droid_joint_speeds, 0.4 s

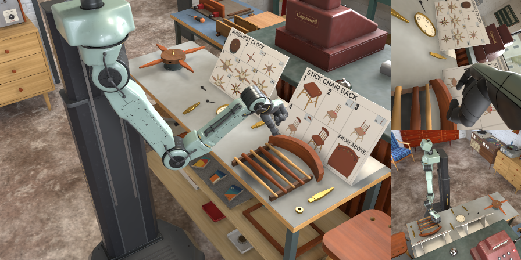R joints -71 19 110 23 -89 -63, 201 586 122, 30 33 -89, -69 72 3, 16, tips 22 32 129, 23 81 131, 8 52 90, -13 48 80. Torso joints 582. Base. Camera 1197 -301 1105, -71 37 -60, 50 87 -5

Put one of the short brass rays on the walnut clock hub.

[0.00, 0.00, 0.00, 0.00, 0.00, 0.00, 0.86, 0.000, 0.000, 0.000, 0.000, 0.000, 0.000, 0.000, 0.000, 0.000, 0.000, 0.000, 0.000, 0.000, 0.127, 0.000, -0.011]
